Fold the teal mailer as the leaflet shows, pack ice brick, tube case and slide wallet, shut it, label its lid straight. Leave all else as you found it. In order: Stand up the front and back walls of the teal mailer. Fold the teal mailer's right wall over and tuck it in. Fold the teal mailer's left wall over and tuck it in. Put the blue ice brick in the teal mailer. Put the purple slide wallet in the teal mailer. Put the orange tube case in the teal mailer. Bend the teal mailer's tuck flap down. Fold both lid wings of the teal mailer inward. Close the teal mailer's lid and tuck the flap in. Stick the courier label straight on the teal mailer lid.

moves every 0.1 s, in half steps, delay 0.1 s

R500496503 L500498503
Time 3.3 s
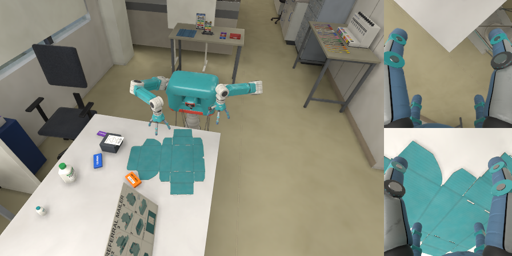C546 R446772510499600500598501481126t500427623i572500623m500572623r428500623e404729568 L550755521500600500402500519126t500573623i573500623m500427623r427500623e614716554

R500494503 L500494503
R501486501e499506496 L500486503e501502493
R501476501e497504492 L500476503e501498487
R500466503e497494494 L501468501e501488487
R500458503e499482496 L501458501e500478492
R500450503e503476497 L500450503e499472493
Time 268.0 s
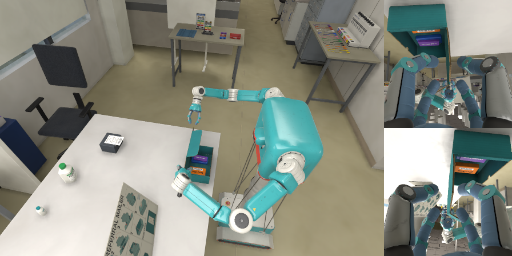C546 R506755504484572432567458439040t500473623i527500623m500527623r473500623e580738561 L492755404505571571419544461039t500526623i527500623m500473623r474500623e552727330

R502522479499498496500t500505500i495500500m500495500r506500500 L501524533500500494500t500496500i495500500m500505500r504500500
R500532472500498494500t500505500i495500500m500495500r506500500 L501532541499500496500t500496500i495500500m500505500r504500500e490512524
R499534467t500505500i495500500m500495500r506500500 L503534540t500496500i495500500m500505500r504500500
R497530469t500505500i495500500m500495500r506500500 L504528533t500496500i495500500m500505500r504500500
R499518479t500505500i495500500m500495500r506500500 L504518521t500496500i495500500m500505500r504500500
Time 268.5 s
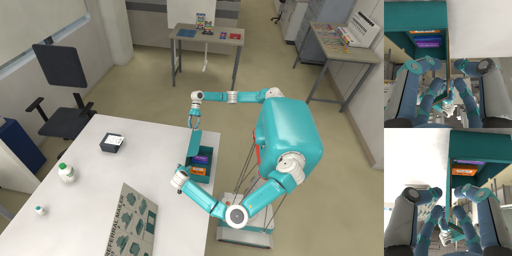C546 R506762498488572432566454440025t500481623i520500623m500520623r481500624e579741557 L492762412508571570421547461026t500520623i520500623m500480623r479500623e549730335

R501508487t500505500i495500500m500495500r506500499 L504508510t500496500i495500500m500505500r504500500
Rt500505500i495500500m500494500r506500499 L503500503t500496500i495500500m500505500r504500500
Rt500505500i495500500m500494500r506500500 Lt500496500i494500500m500505500r504500500
R503496500500502500500t500505500i494500500m500494500r505500500 L503496500500498500500t500496501i494500500m500505500r504500501
R503496500500504500500t500505500i494500500m500494500r505500500 L503498500501496499500t500496500i494500499m500506499r505500500
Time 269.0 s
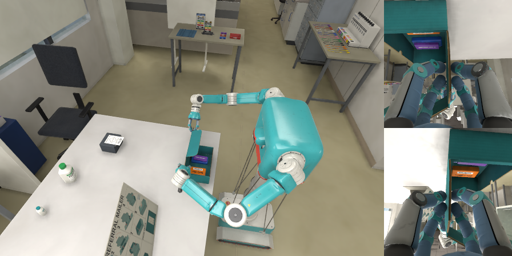C546 R506765495488572432566455440011t500489623i513500624m500513624r489500623e578743555 L493765415507571570421547461014t500514623i513500624m500487623r484500623e549732337

R507496499499512501500t500505500i499500499m500498499r501500499 L508498500503490500500t500495500i494500500m500506500r505500500
R511498497499522501500t500505497i490500495m500490495r509500495 L513496501501482501500t500499500i494500500m500505500r506500500
R517498494499532501500t500516489i475500483m500475482r525500482 L517496500500474500500t500499499i498500499m500501499r502500499
R518498493499536501500t500525479i464500468m500463467r536500467 L518498501501470499500t500487493i483500488m500517489r517500490
R520498492497538500500t500527476i464500465m500462463r537500463 L518500501501468499500t500476484i470500474m500530475r530500476
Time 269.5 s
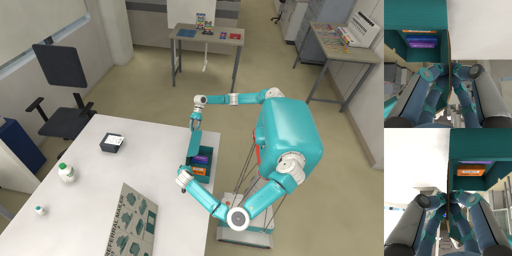C546 R507766495477572434556455431003t500492623i509500623m500509623r493500623e583746558 L494765415498570571427547451007t500512624i508500625m500492624r489500624e552733333

R518498493497538500500t500526477r536500464 L518498501503468500500t500471476i463500462m500537463r536500465
R517496492499538501500t500526478 L517498503501466501500t500472477r535500466
R516496490499538501500i465500466 L517498503500466500500t500473478r534500467
R516496490499538501500 L518498504501464499500t500478484i469500472m500531473r529500476
R516498487497540500500 L518500507503464500500t500481487i472500477m500528478r525500481e513498484
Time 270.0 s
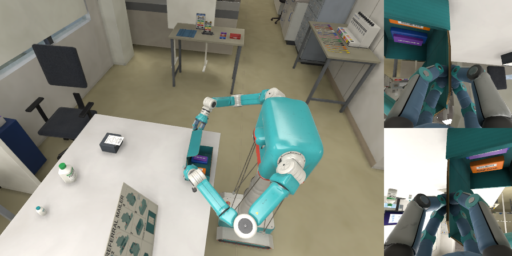C546 R511765493455570445530454417001t500494622i508500622m500508623r494500622e591751561 L498765416477570568445548432002t500508622i506500623m500493622r492500622e558733325

R514498486497540500500 L518498507503462500500m500528477
R514496486499538501500 L518498510501462499500
R513496487500538500500 L518498510501462499500t500478484i469500473m500531473r528500477
R511498486499540501500 L517500511503462500500t500476481i466500468m500534468r531500472
R510498484499540501500 L516500510501460501500t500474478i464500463m500536463r534500468
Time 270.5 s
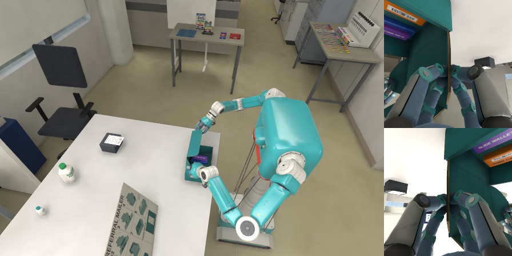C546 R514765490438569463500452412001t500494622i508500622m500508623r494500622e594758556 L502765418456569557471549418002t500508622i506500623m500493622r492500622e561735324

R510496484499538501500 L514498511501460501500
R509496486499538501500 L513498513501460501500t500474479
R507498484499540501500 L513498513501462501500
R507498484500540503500 L511498511501462501500t500479484i469500472m501531472r528500476
R507496484500538503500 L511500511501460501500t500481487i472500477m501528477r525500481
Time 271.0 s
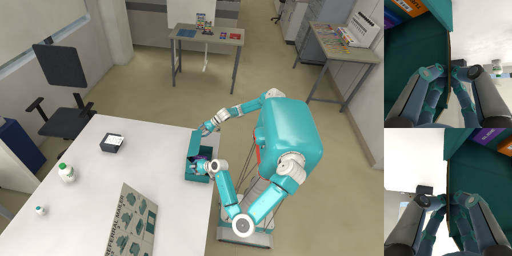C546 R516765486428567485470450419002t500494622i508500622m500508623r494500622e592764545 L505765421438568539501551414002t500508622i506500623m500493622r492500622e560745332

R507498484499538504500 L513500513503460503500t500480486i471500475m501530475r527500479
R507500484499540504500 L513500513503462503500t500477483i468500470m501533470r530500475
R509500483499540507500 L513502513503462506500t500475480i465500466m501535465r532500471
R509500483500538508500 L511504511504462507500t500474478i464500463m501536463r534500468
R509504486499538510500 L513504510506462509500m501536463
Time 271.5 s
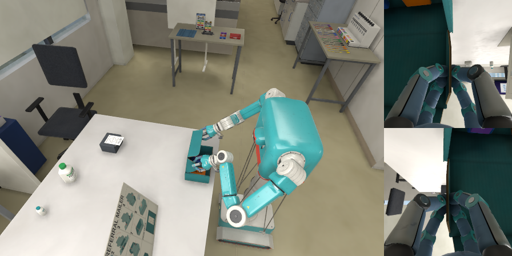C546 R517766482424564510446447435002t500494622i508500622m500509623r494500622e589768530 L507766424426565518528554421002t500509622i506500622m500493622r492500622e558754347

R510506484499536513500 L514506509504464510500t500474479m501536463r533500469
R516510487500532517500 L517512506506468517500
R520516489501524524500 L520518503507474524500
R524522493504514530500i465500468m499462463r536500465 L524524496507484530500
R525524497506504534500 L525526492504494533500
